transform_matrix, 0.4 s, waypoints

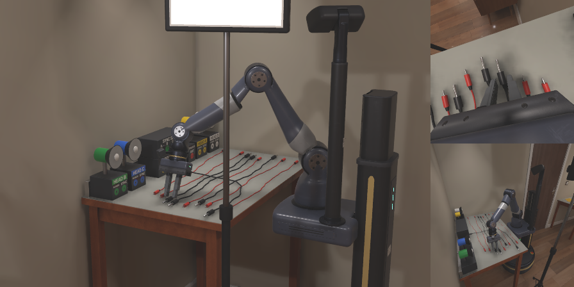R 492 308 825, 1 38 -93, 100 0 1, 23. Base. Camera -654 2156 1563, 45 -86 -25, -89 -46 0
matrix: 0.001 1.000 0.006 0.492 0.926 -0.004 0.378 0.308 0.378 0.006 -0.926 0.825; gripper: 0.023
base: 0.000 0.000 0.000

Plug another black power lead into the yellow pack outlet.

matrix: 0.001 1.000 0.007 0.492 0.926 -0.004 0.378 0.309 0.378 0.006 -0.926 0.815
